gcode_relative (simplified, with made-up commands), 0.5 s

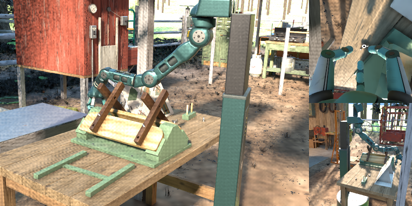R 656 25 64, -2 18 -98, -95 31 8, 46, tips 0 -31 153, 27 16 152, -27 16 153. Base. Camera -316 1778 641, 32 -91 -25, -94 -34 4

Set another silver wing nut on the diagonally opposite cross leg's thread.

G91 G1 X-10.5 Y12.7 Z-33.2 A-2.4 B-2.9 C4.1 S46.2
